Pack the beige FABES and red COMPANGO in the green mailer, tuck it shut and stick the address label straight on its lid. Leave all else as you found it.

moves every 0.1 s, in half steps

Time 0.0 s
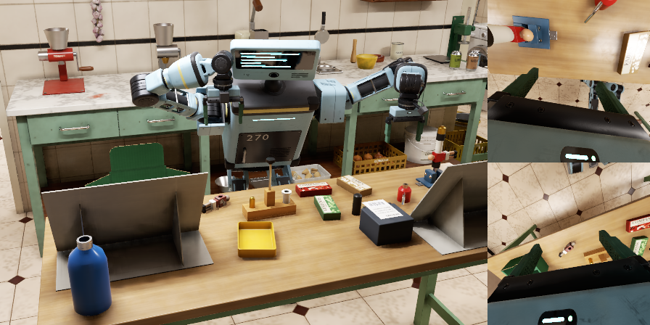C523 R485648680501600500599499515110e415622695 L651671696499600500401500486110e668622771

R500500500500500500497
R525512496500514500500 L493500513494488496500
R562530489500534500496 L481500530481472489500
R579538487500540500500 L477502530473468491500
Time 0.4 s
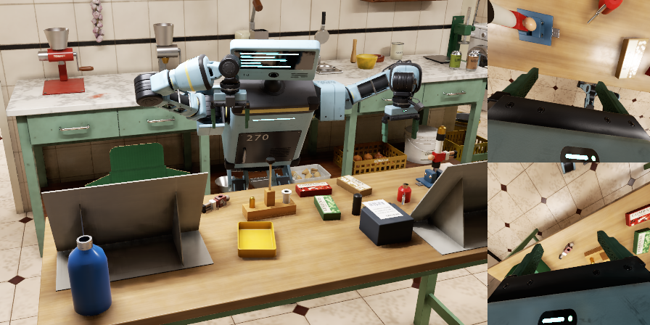C523 R494652678500600500600500500104e420621692 L648671700505599491404502473110e669625776

R571532489500536500500 L477504516474476497500e521570532
R559528488500532500500 L476504505475482499500
R561530487499534498496e551502468 L473506491473490505500e513560516
R576536486499540498500 L471508465467506514500e505540520
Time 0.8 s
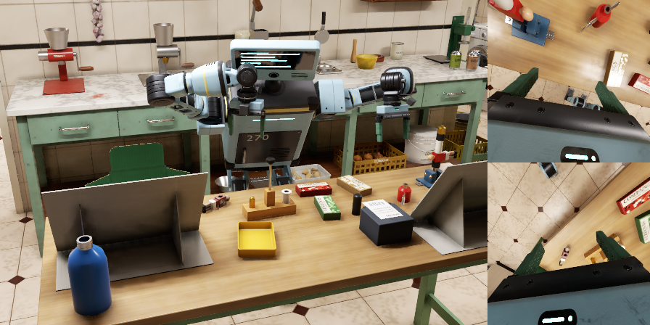C523 R508659676501600500596499473100e431619685 L642672699504596471407493463110e673640781

R588542484500546500497 L473506442463520521500
R593544484498550501500 L478502430467530523500
R593544484497550499497 L483498426473538522500
R592546483499548498500 L486494424477542521500
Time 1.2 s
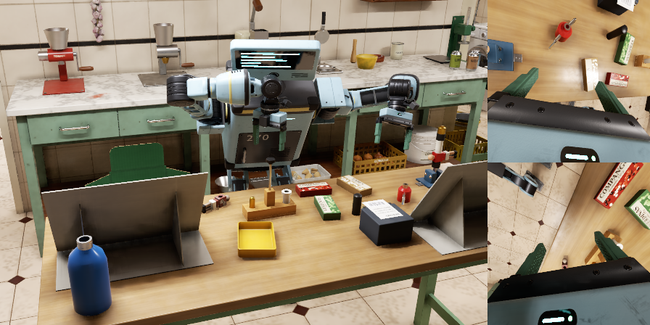C523 R526667673500600500583500444094e449618678 L638672687483587454405474486110e674646781

R594546482499550498496e588498484 L488488428478544518500
R594544482499550498500e594498491 L490476431479546513500
R594542482499550498497e593506493 L493456450485540501500
R594544482499550498500e597514496 L495432489494520483500
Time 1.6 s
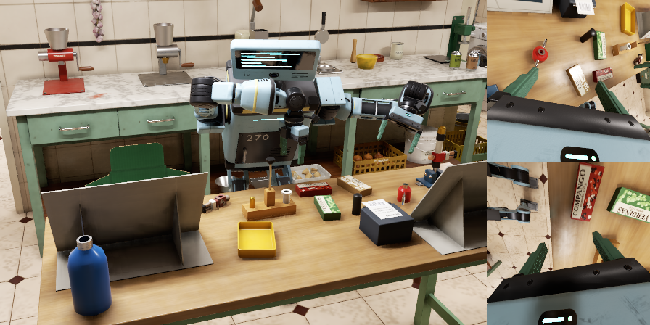C523 R549679669500600500552501415087e470619675 L636665672460578452408468523110e676663763

R592544483499548498497e595516501 L497418530500498469500
R591544485497548499500 L500422558503480462500
R579536487497542499500 L503442559505474466500
R543520492499524498500 L503472532504484482500
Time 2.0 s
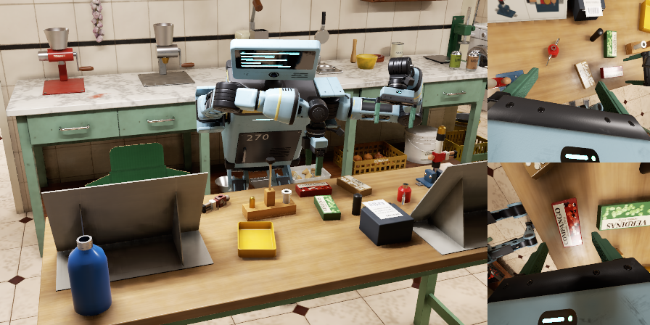C523 R567687666499600500522500402084e490623676 L636650683487586450401491511110e674660753

hold
R499500498 L499502498500500500500
hold
hold
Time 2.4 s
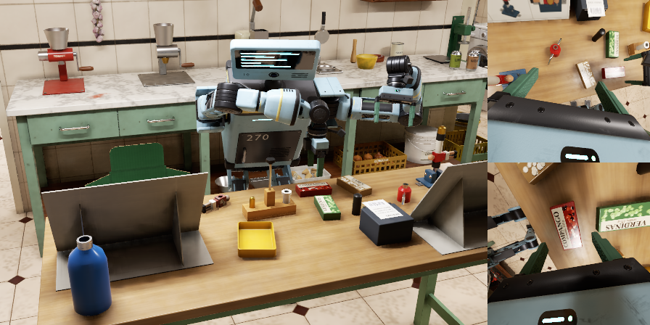C523 R567687666500600500521500402084e491624676 L636650683488586450401492510110e674659752

R499538503
R498576505500502500500
R498586505
R500574504500502500500
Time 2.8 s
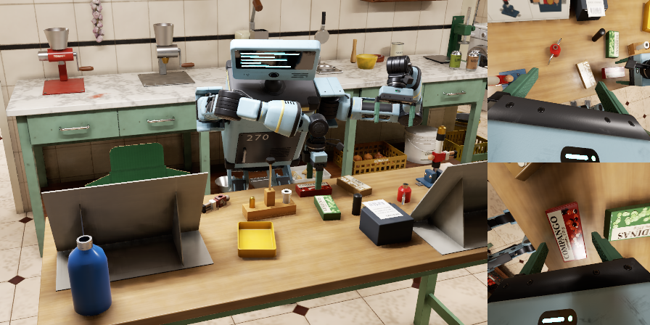C523 R567700666500600500520500402084e492630674 L636650683488586450401492510110e674659752

R500560504
R501546502
R500526500
hold
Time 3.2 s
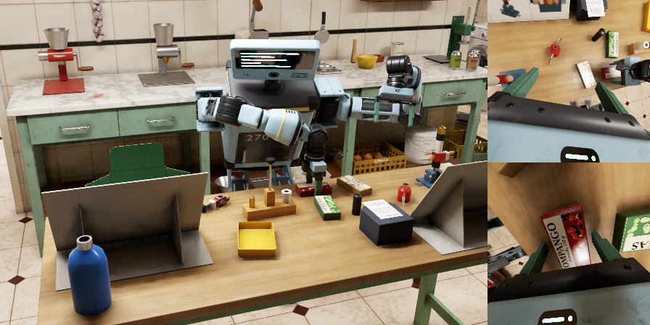C523 R567709667500600500519500402084e493635673 L636650683488586450401492510110e674659752

R499508498500500500465
Re504494503 L500500500
hold
hold
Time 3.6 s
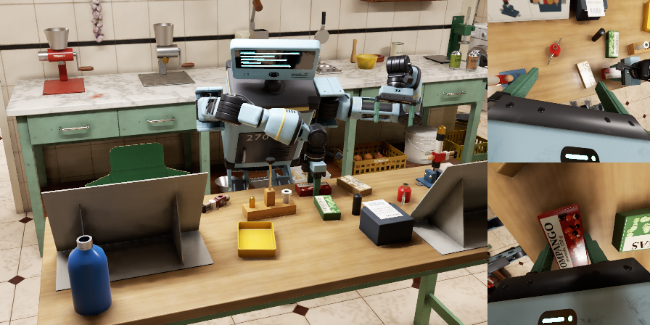C523 R567709667500600500519500402056e493633673 L636650683488586450401492510110e674659752

R500508500
hold
R500508500498500501493
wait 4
R500466500
R500424500
R497398499
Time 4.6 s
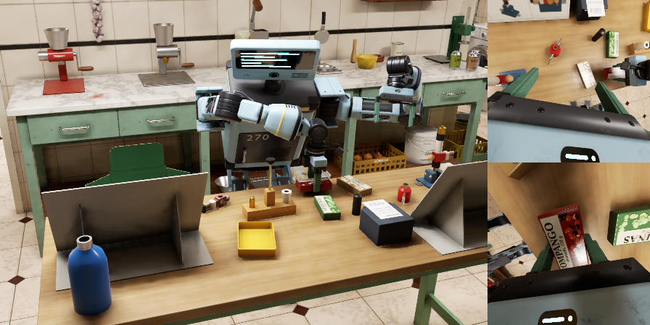C523 R567701667500600500519500402056e492630674 L636650683488586451401492510110e674659752

R491404500
R476414497
R461426493500502500500
R442436491
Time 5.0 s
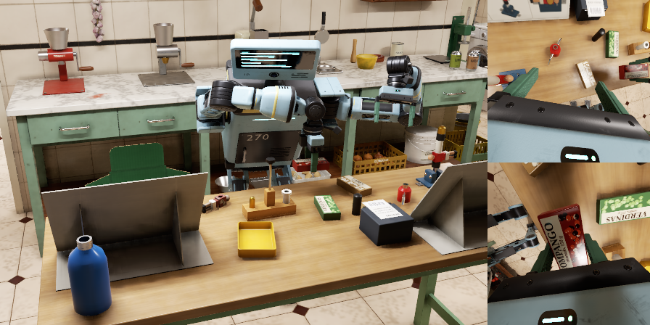C523 R562683666500600499519499402056e485621676 L636650683488586450401492510110e674659752

R426446490500502500500 L495506498502498499495
R415454487498502501500e415490496 L476530492513488500500e496492484
R411460487498502501500e413498497 L456556484523476502496e493484468
R410462485e412498504 L445566481528470502500e487482457
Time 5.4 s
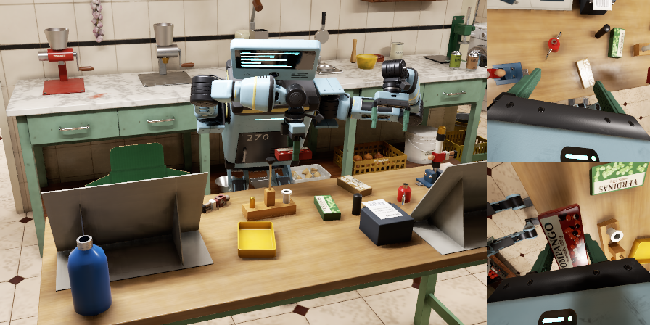C523 R544672664501600498518498402056e468618676 L631656681491590458400491500101e674658749

R410460485498502501500e414508503 L445568481528470502495e485482449
R411460487e416512507 L446568482528470502500e481482449
R410462485498502501500e418504515 L444568483528470502495e479482446
R410460485497502499500e420498523 L444568483528470502500e476484443
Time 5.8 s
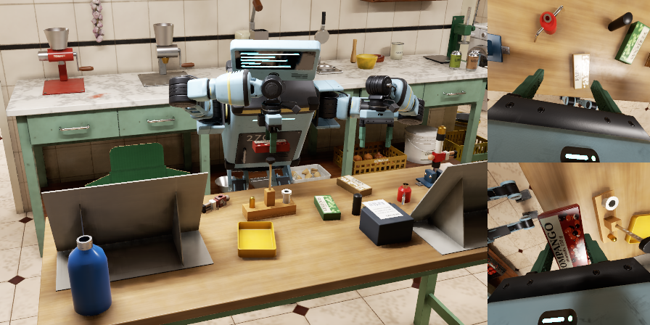C523 R524664660501600497516497401056e449619678 L619671677498597477403492475091e670654737

R410460485e424498527 L444568483528470502495e469490439
R408460486498502501500e428500530 L444568483528470502500e467494438
R415462487e438500529 L447562484526472503500e465496444
R449478492 L466538490516482501500e478496464
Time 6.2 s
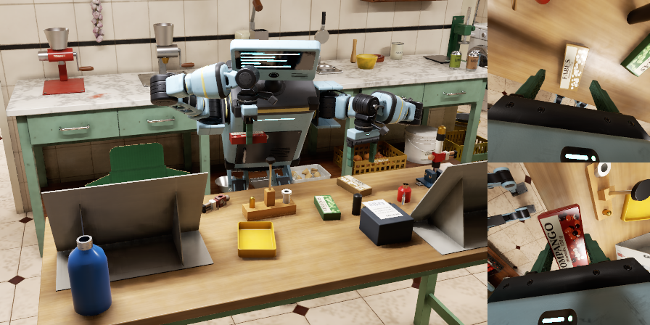C523 R504655657501600495515495401056e433619684 L607686674500600498412499453086e663652724

R484492499 Le491500487
hold
hold
L492536502
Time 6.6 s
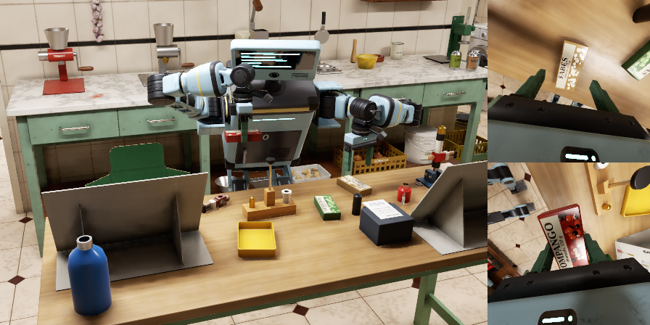C523 R503654657501600495515495401056e432619685 L606687673500600500413500451086e662652722

L486574503
L487584505500498500500
L490574503
L494560501
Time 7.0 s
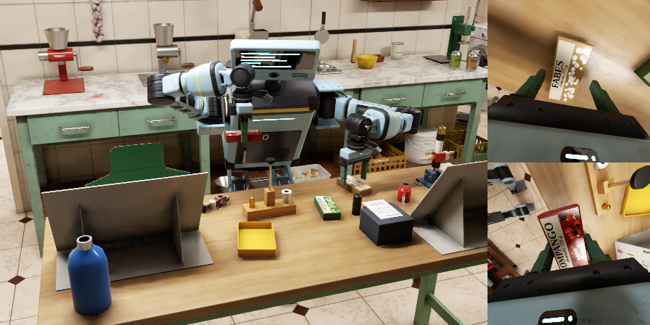C523 R502654657501600495515495401056e432619685 L603702674500600500413500450086e662659722

L496548502
L498526501
L500508500e500496500
hold
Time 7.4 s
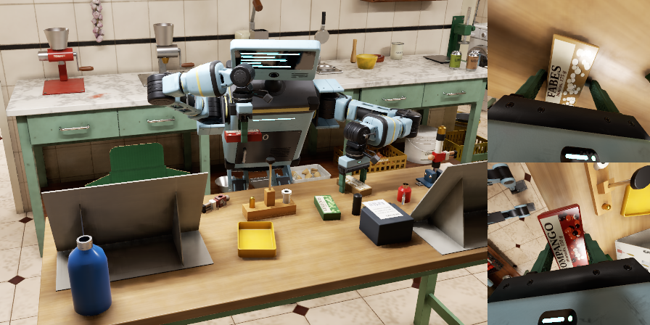C523 R502654657501600495515495401056e432619685 L602709674500600499413500450086e662662723

L502504499502500499465
hold
hold
hold
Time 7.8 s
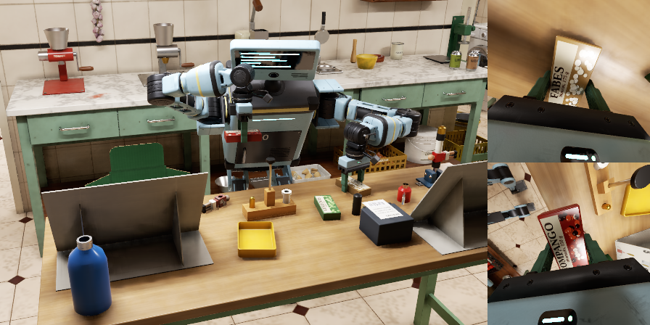C523 R502654657501600495515495401056e432619685 L602709674500600500413500450058e662661723

hold
hold
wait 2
L503460501
L501418502
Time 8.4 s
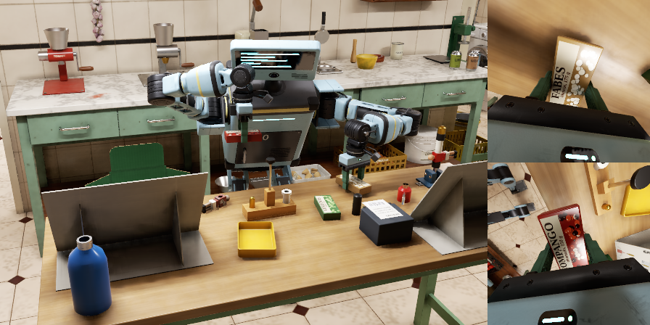C523 R503655657501600495515495401056e432619685 L603704674500600500413500450058e662660722

L498406501498502501500
L498420501500506500500
L500434500500512500500
L499440498500518500500e496468496
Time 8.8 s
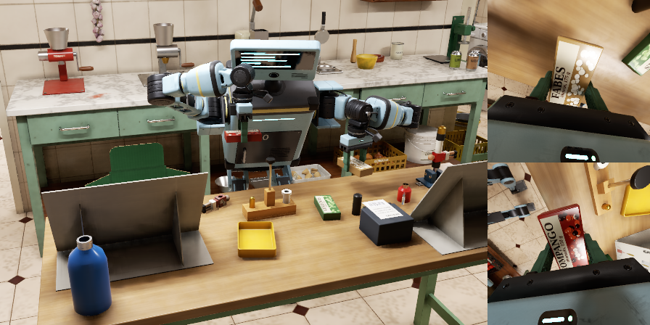C523 R502654657501600495515495401056e432619685 L603688674500600500410500456058e661654721

L500442500500528500500e495456498
Re500500500 L500442500499536498500e495444503
L500442500499544498500e492448502
L500442500499552498500e494452505
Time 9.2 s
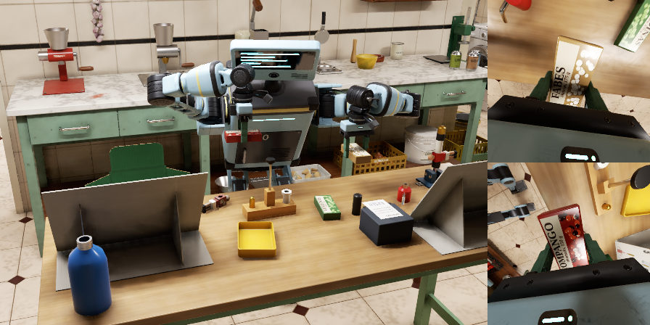C523 R502655657501600495515495401056e432619685 L603675674501600499401501484058e660643721

L500446500499560498500e494458505
L500448500499562498500e492466502
R500500500 L500452500499560498500e489474496
L500458500499556498500e492472502
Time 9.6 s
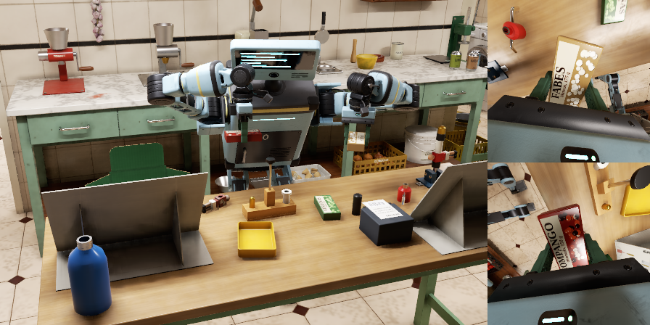C523 R503654657501600495515495401056e432619685 L603666674501600498403502524058e658636722

L500462500499552498500e492474502
L500460500499552498500e493482499
L500460500499554498500e491486496
L500462500499550498500
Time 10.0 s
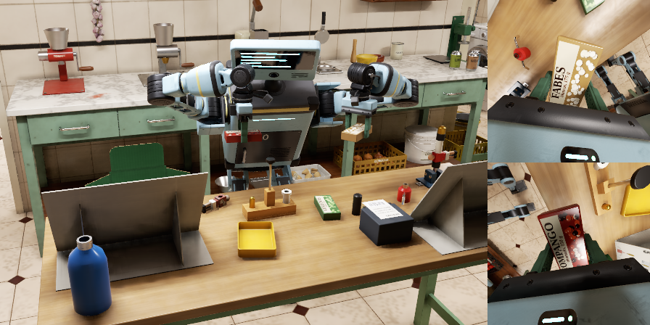C523 R502655657501600495515495401056e432619685 L603656674502600497424503564058e657631722

L500476500499530498500
hold
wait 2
B500499500
B500497500
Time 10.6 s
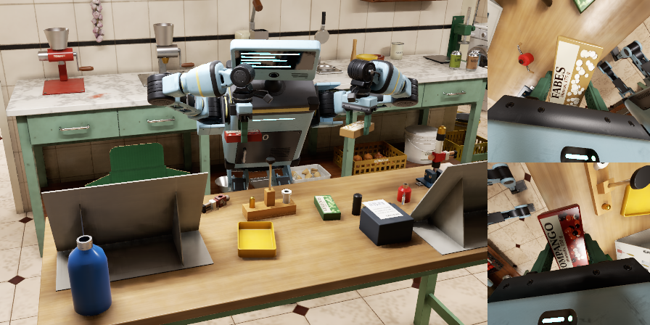C523 R502655657501600495515495401056e432619685 L603654674502600496429504571058e656631721

B500495501
B500493501
B500490501
B500488502
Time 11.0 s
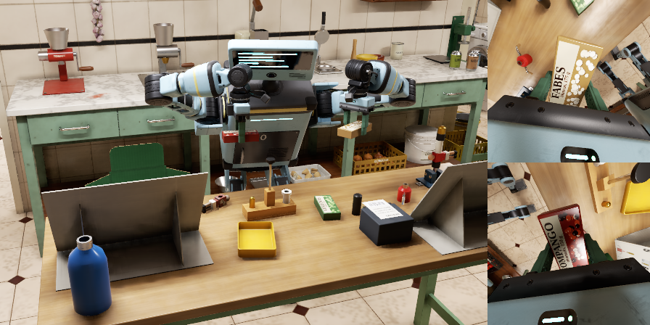C523 R500654657501600495515495401056e429619684 L600654674502600496429504570058e653631721

B500486502
B499485502
B499483502
B500481503
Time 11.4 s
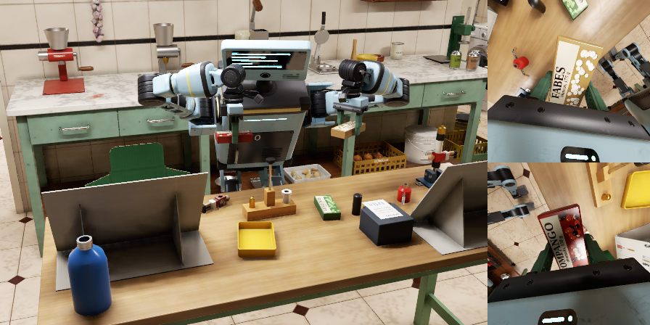C523 R494655656501600495516495401056e423619682 L594654673502600496429504570058e647631721

B500479503
B500477503
B499475504
B499473504
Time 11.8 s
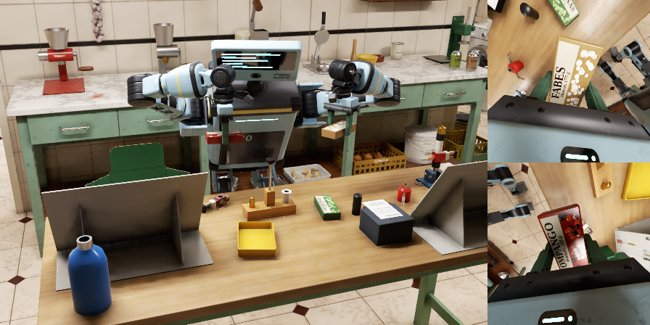C523 R485655654501600495517495402056e414619680 L585654673502600496428504569058e638631721

B500472504
B500470504
B500469504
B499468504
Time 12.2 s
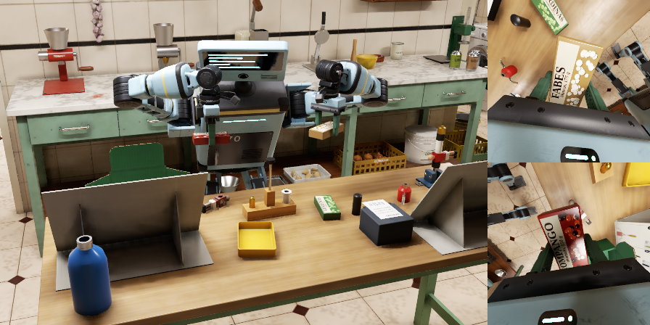C523 R476655652501600495518495402056e402619677 L575654672502600496427504568058e626631720

B499466505
B499465505
B500464505
B500463505
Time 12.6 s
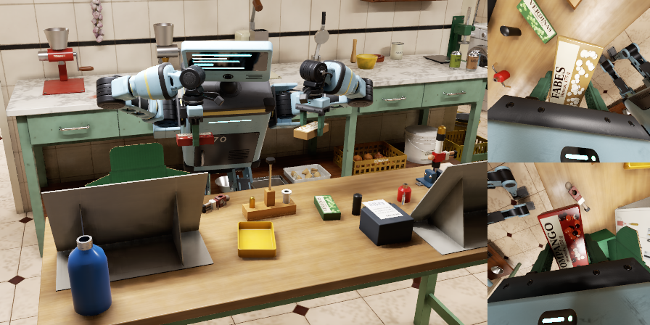C523 R461655649501600495520495402056e389619673 L560654670502600496426504567058e611631720

B499463506
B499462506
B499461505
B500460505
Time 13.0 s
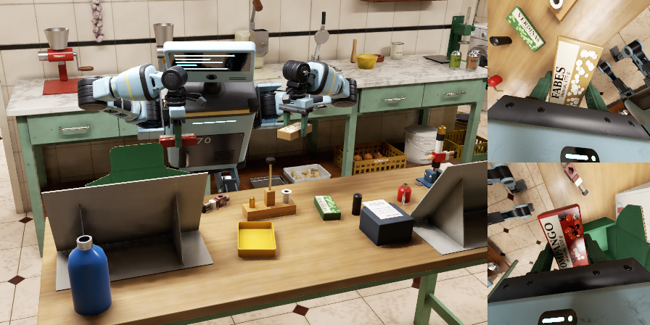C523 R447654646501600495521495402056e374619668 L546654669502600496425504566058e596631719

B500460506
B500460506
B499460505
B499460505
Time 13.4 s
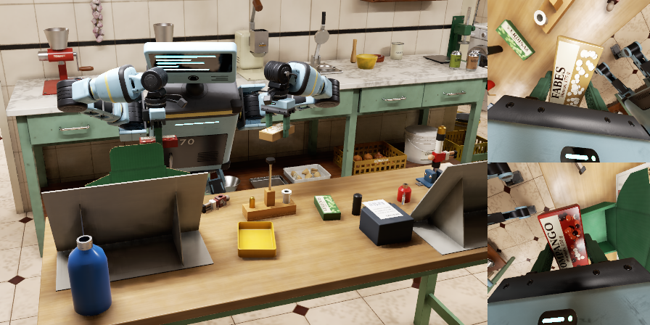C523 R432655642501600495523495403056e359619663 L530654666502600496424504565058e579631718

B499460506
B499459506
B500459506
B500460506
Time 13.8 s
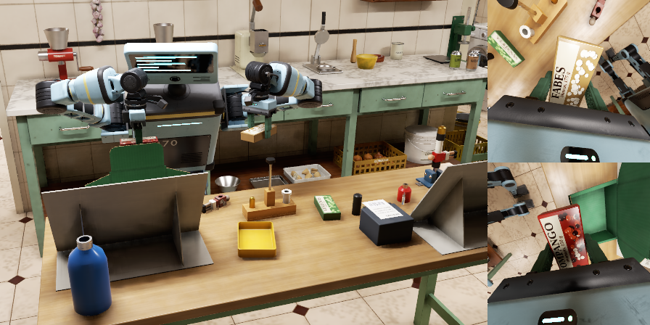C523 R416654638501600495525495403056e343619658 L514654664502600496423504563058e563631716

B499461505
B499462505
B500463505
B500463505
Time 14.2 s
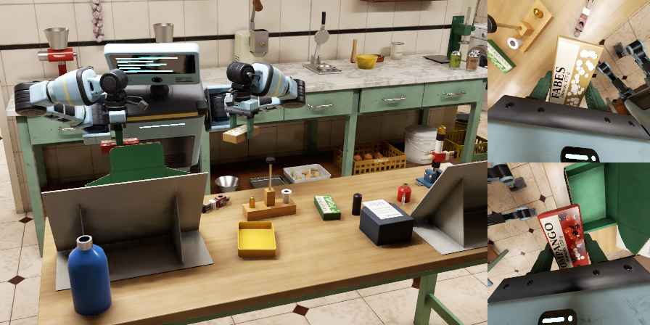C523 R402654634501600495526495404056e329619653 L500654662502600496422504562058e547631714

B499464505
B499465505
B499466505
B500467505
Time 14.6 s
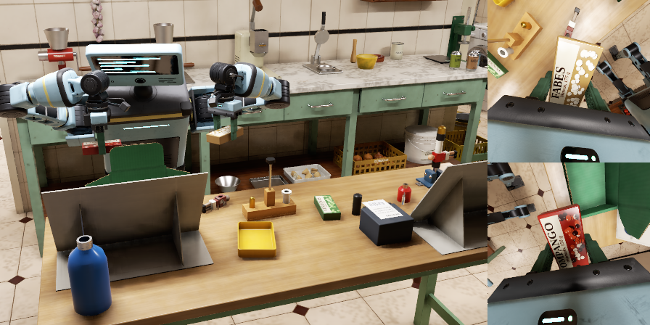C523 R390654630501600495527495404056e315619648 L488654659503600497421504561058e533631713

B500468505
B500470504
B499472504
B499473504
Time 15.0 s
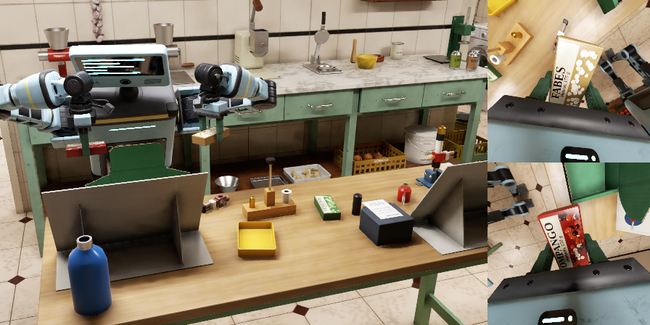C523 R378655626501600495529495404056e304619643 L475654657503600497420504560058e521631711

B500475504
B500476503
B500478503
B499480503
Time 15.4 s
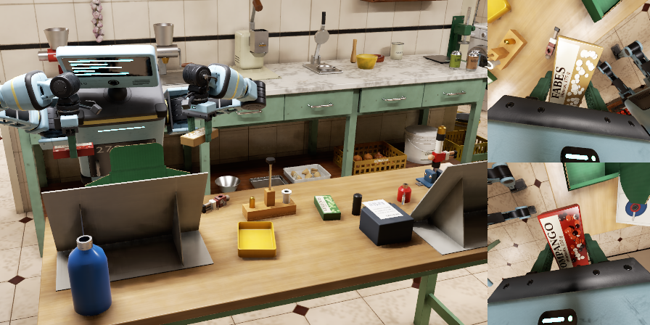C523 R369655623501600495530495405056e295619639 L465654654503600497419504559058e511631709

B499482502
B500484502
B500486502
B500488502
